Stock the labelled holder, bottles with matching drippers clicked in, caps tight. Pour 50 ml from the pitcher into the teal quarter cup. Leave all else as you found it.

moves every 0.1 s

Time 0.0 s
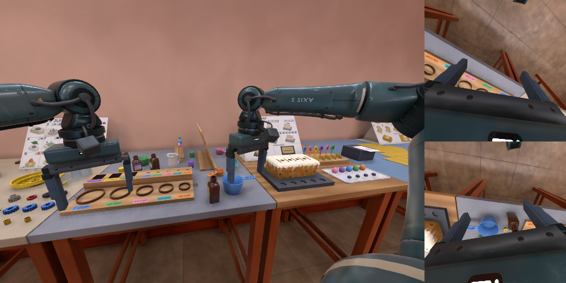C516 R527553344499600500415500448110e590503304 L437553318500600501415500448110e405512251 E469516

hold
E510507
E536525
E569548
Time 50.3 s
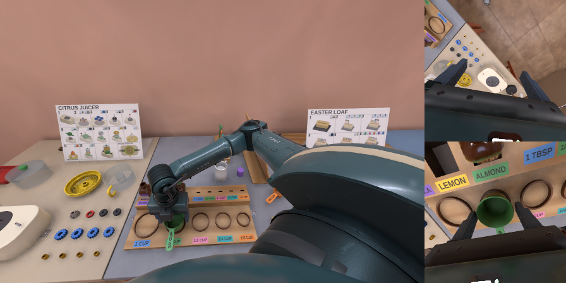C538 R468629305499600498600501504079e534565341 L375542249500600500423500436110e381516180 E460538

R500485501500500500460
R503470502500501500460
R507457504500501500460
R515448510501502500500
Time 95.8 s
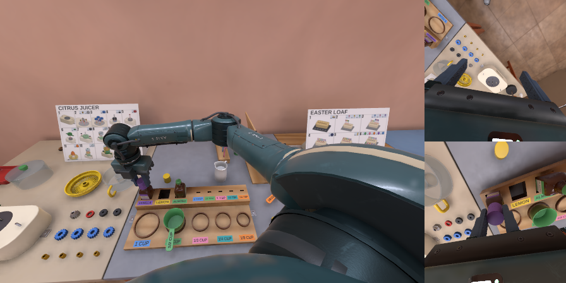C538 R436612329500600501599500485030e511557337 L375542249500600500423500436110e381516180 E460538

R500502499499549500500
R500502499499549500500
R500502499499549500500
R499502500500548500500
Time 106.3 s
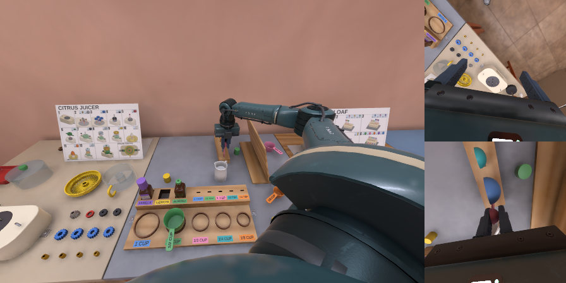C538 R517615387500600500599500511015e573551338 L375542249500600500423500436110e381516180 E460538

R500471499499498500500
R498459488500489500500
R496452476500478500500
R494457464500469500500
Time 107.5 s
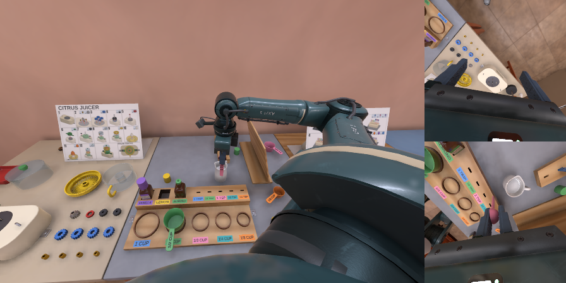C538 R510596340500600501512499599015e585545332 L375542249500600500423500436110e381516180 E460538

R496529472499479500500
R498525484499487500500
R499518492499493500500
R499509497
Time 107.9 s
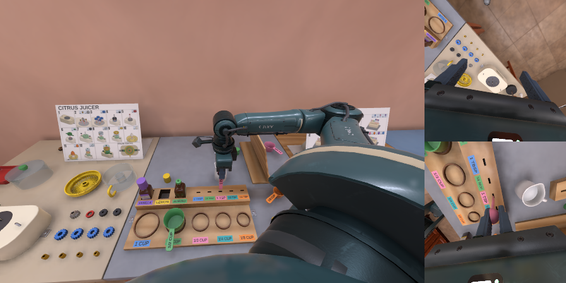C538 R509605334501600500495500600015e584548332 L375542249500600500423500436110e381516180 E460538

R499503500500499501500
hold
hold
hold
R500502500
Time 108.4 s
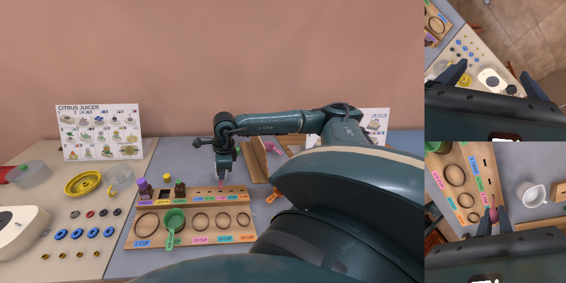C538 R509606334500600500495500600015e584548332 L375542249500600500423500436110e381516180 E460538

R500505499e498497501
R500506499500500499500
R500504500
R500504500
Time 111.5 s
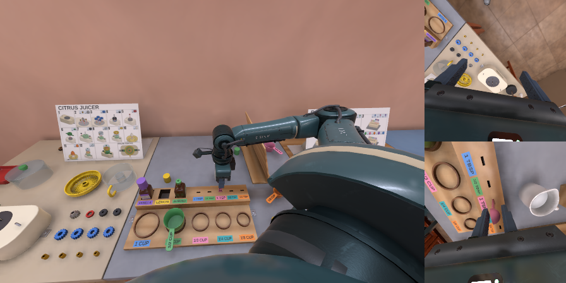C538 R509616334501600500495500600026e583550333 L375542249500600500423500436110e381516180 E460538

R500498500
R500493500
R500485501
R500477501
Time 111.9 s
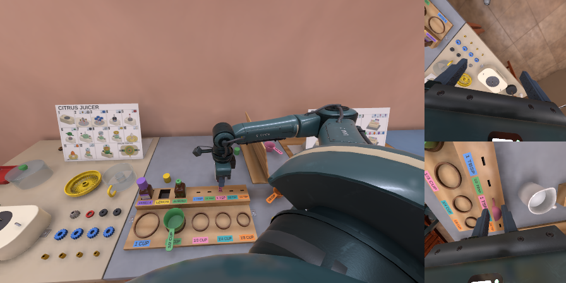C538 R509613334501600500495500600026e583549332 L375542249500600500423500436110e381516180 E460538

R501473509500505500519
R503475528500515500500
R506481545500526500500
R507490553500534500500
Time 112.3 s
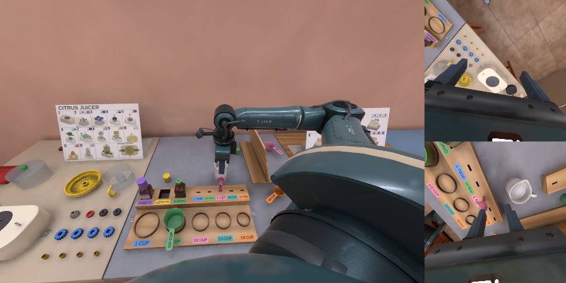C538 R510603345500600500515500599044e584546332 L375542249500600500423500436110e381516180 E460538

R507496554501539500500
R506499552501541500500
R506500550501541500500
R506500549501541500500
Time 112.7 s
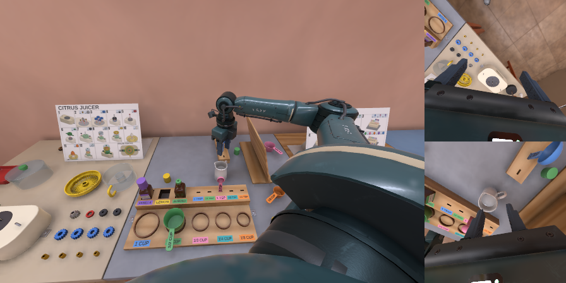C538 R513601367500600500568501574045e581547334 L375542249500600500423500436110e381516180 E460538

R506500550501541500500
R506500552501539500500e479500511
R506500550501533499500e478499510
R505499543501524499500
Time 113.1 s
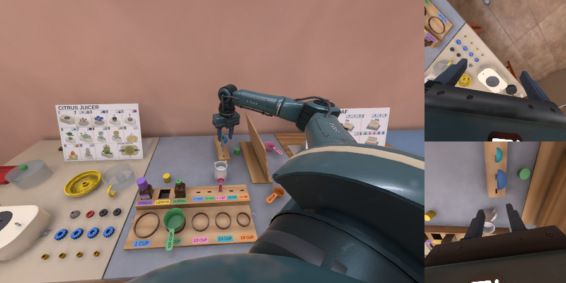C538 R516601388500600500596501527045e573547338 L375542249500600500423500436110e381516180 E460538

R504499533501516500500
R503499522501509500500
R502499513501504500500
R500499506
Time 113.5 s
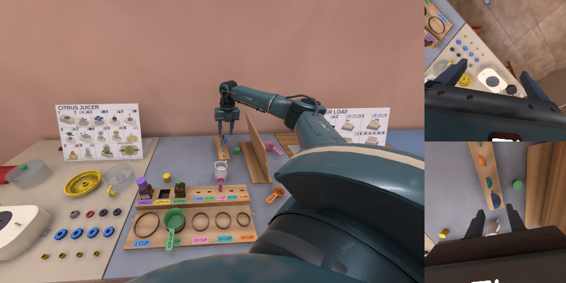C538 R517600398499600500599501510045e566548341 L375542249500600500423500436110e381516180 E460538

hold
hold
hold
R500507500
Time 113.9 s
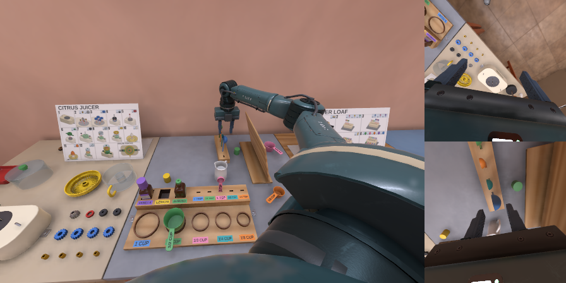C538 R517600399499600500599501510045e566548341 L375542249500600500423500436110e381516180 E460538

R500514499500500499500
R499523499
R499529500
R500530500
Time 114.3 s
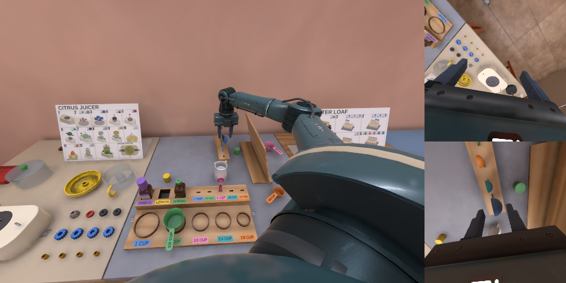C538 R517609398500600500599500510045e565550341 L375542249500600500423500436110e381516180 E460538

R501525500
R501518500500499500500
R500512500
R500506500
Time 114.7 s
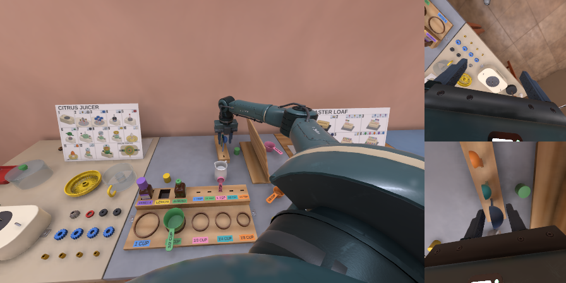C538 R517617399501600500599499511045e564553341 L375542249500600500423500436110e381516180 E460538

hold
hold
hold
R499500500500500500460
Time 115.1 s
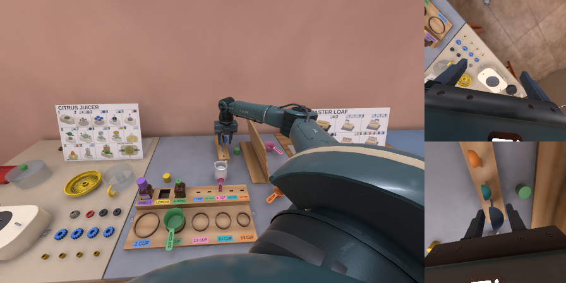C538 R517618398500600500599499511045e564554341 L375542249500600500423500436110e381516180 E460538

R499500500500500500460
R500500500500500500460
R500500500500500500467
hold
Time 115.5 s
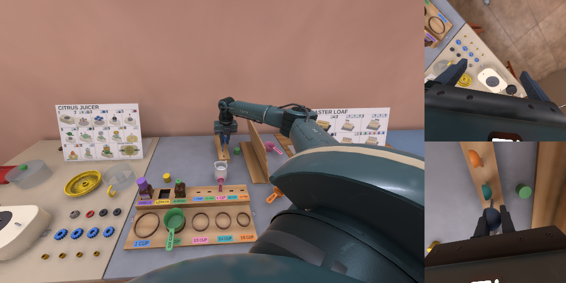C538 R517618399500600500599500511020e564554341 L375542249500600500423500436110e381516180 E460538

hold
R500497500
R500492500
R500484500
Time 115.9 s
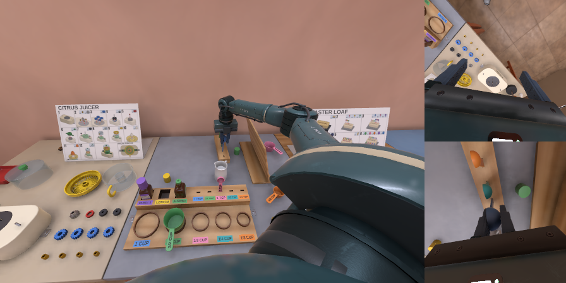C538 R517616398500600500599499511020e565553341 L375542249500600500423500436110e381516180 E460538

R500476500
R490474492500495500500
R472478478499485500500
R460486464499475500500
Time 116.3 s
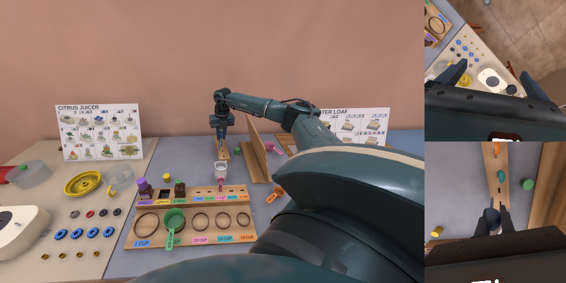C538 R509606392500600500597500526020e565550341 L375542249500600500423500436110e381516180 E460538

R458494454500466500500
R463499450500461501500
R470500449499460501500
R475499449498460500500e500498500
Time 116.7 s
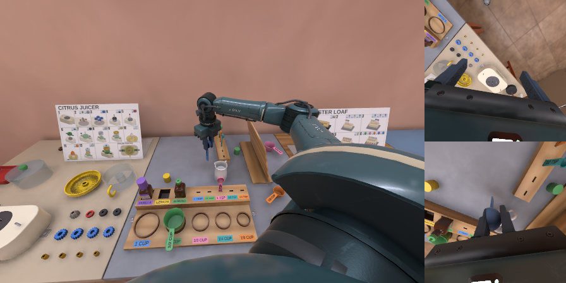C538 R495605371500600501568499573020e564551341 L375542249500600500423500436110e381516180 E460538

R479498448499460500500
R482497445499460500500
R485497441499461500500
R488498444499467501500
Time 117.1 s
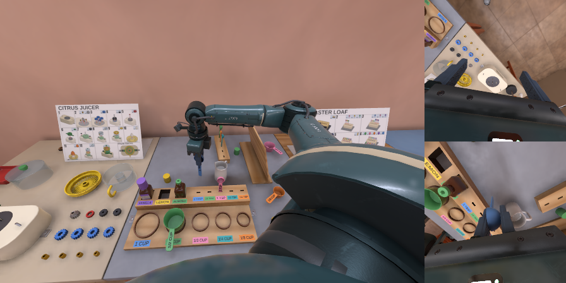C538 R487604348500600501517499599020e563551341 L375542249500600500423500436110e381516180 E460538

R493500451499476500500
R496504463499484500500
R498508477499491500500
R499508489499496500500
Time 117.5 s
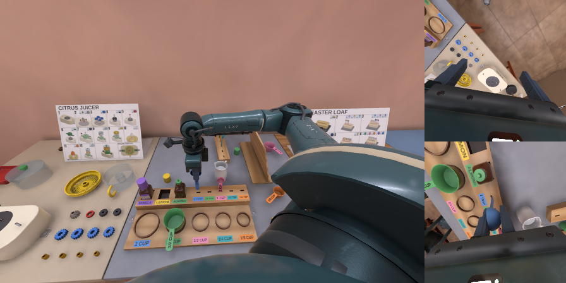C538 R486606334500600500496500600020e561552342 L375542249500600500423500436110e381516180 E460538

R500504496
hold
hold
hold
R501502501
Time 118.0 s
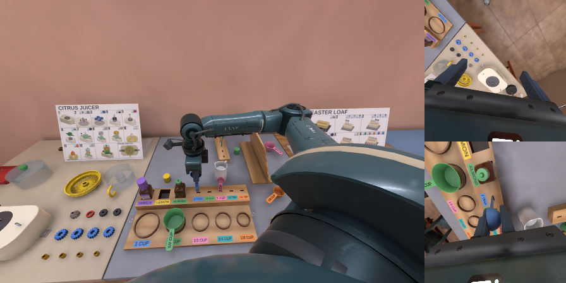C538 R486607333500600500495500600020e561553342 L375542249500600500423500436110e381516180 E460538

R501504501501500500500
R501505501
R500505500
R500504500
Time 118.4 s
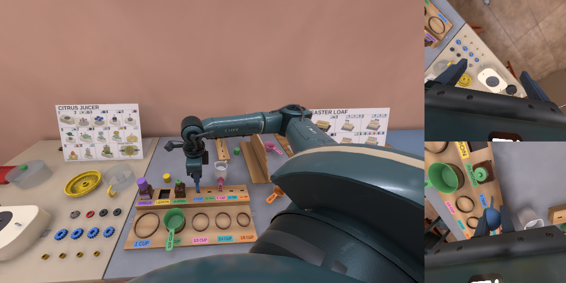C538 R486609334500600500495500600020e561553342 L375542249500600500423500436110e381516180 E460538

R500503500
R500504500
R501506500
R500500500
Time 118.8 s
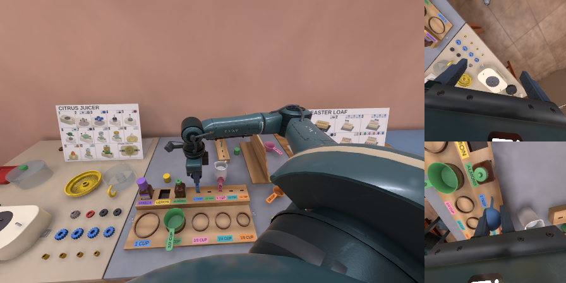C538 R486609334500600501495499600020e561554342 L375542249500600500423500436110e381516180 E460538

hold
hold
hold
hold
hold
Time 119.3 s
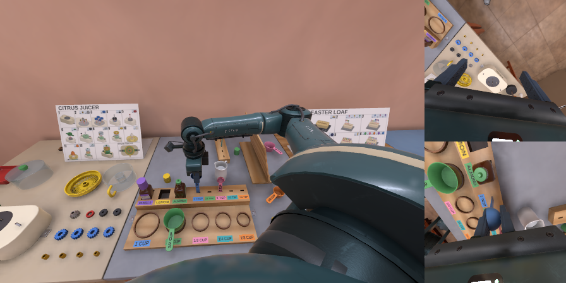C538 R486609334500600501495499600020e561554341 L375542249500600500423500436110e381516180 E460538

hold
R501501500
R501501499
R501501498
hold
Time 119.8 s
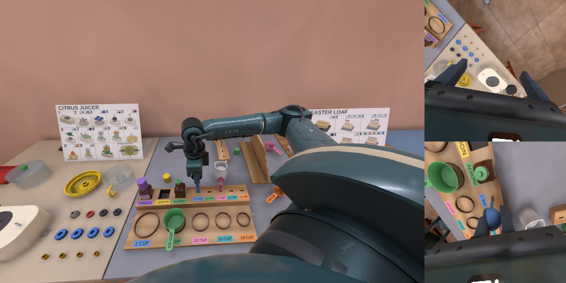C538 R486609333500600501495499600020e561554341 L375542249500600500423500436110e381516180 E460538

R500500500
R500500501
R500500503
hold
R500501501
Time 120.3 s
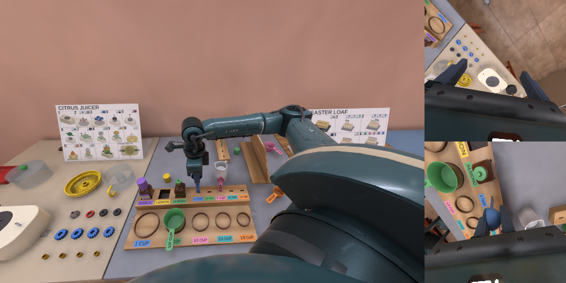C538 R486610334500600500495500600020e561554341 L375542249500600500423500436110e381516180 E460538

R500501499
R500502499
R500503500
R500505500
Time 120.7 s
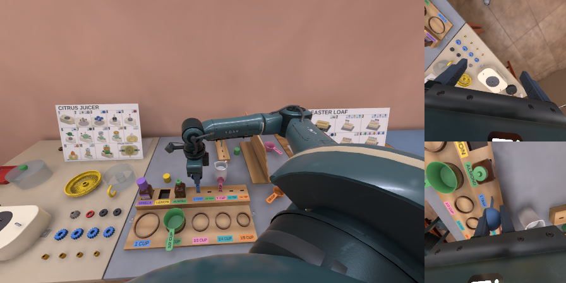C538 R487610334500600501495499600020e561554341 L375542249500600500423500436110e381516180 E460538

R500506500
R500506500
R500506500
R500506500
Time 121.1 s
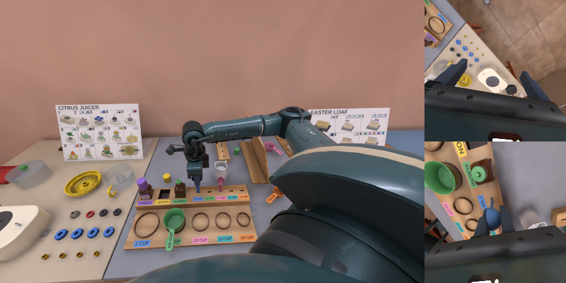C538 R487613334500600501495499600020e561555341 L375542249500600500423500436110e381516180 E460538

R500506500
R500505499
R500505499
R500505500
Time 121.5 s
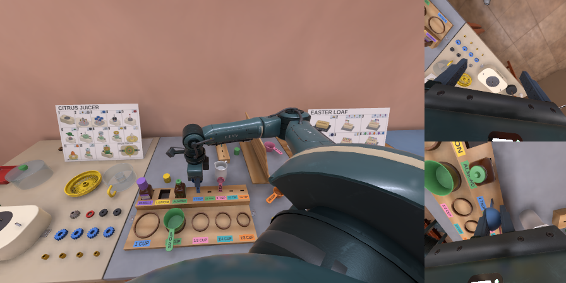C538 R487615333500600501495499600020e561556341 L375542249500600500423500436110e381516180 E460538

R500504501
R500504500
R500504500
R500504500
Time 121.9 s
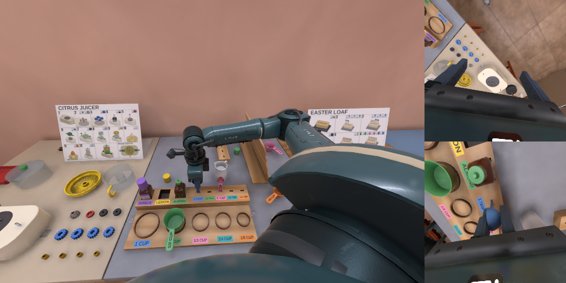C538 R486617334500600501495499600020e561556341 L375542249500600500423500436110e381516180 E460538

hold
hold
R500500500
hold
hold
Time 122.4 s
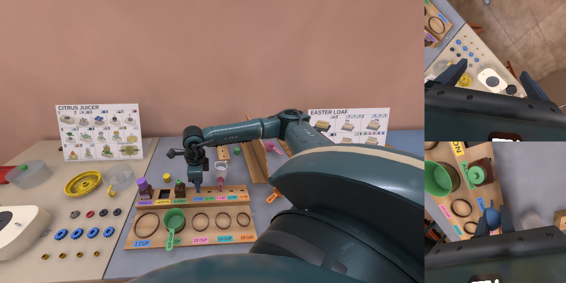C538 R486617334500600501495499600020e561556341 L375542249500600500423500436110e381516180 E460538

hold
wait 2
R500500500500500500512
hold
hold
